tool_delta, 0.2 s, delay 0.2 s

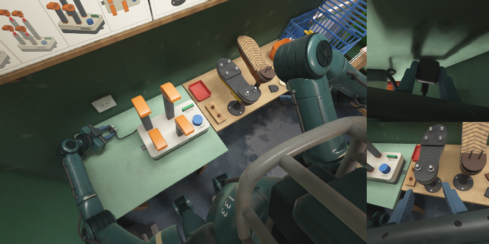R 395 539 379, -61 65 46, 61 1 80, 52. L -332 772 316, 40 67 63, -71 -21 67, 36. Base. Camera 797, 1 90 43, 100 -2 0

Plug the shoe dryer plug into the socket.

L492502493500500502486 B500500500
